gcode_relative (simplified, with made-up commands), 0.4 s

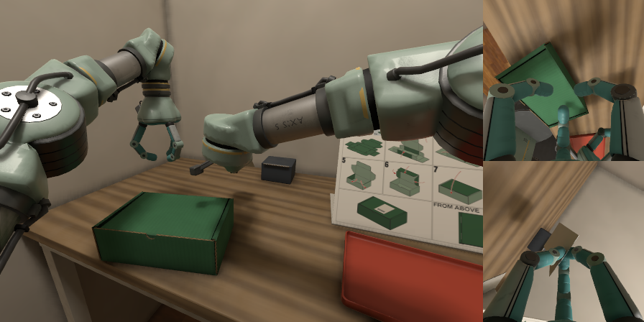R 642 101 972, 92 12 -38, 37 5 93, 0, tips 0 -5 145, 4 5 145, -6 4 145. L 579 266 974, 0 -1 -100, 100 -3 0, 35, tips 0 26 133, 22 -12 133, -22 -13 133. Base. Head 7 17. Camera 118 13 1124, 95 12 -30, 13 -99 0

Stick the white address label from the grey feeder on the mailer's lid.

T1 G91 G1 X-73.7 Y45.4 Z1.9 A-0.1 B0.5 C2.8 S37.2
T2 G91 G1 X0.2 Y0.1 Z0.3 A0.0 B0.0 C0.0 S35.2
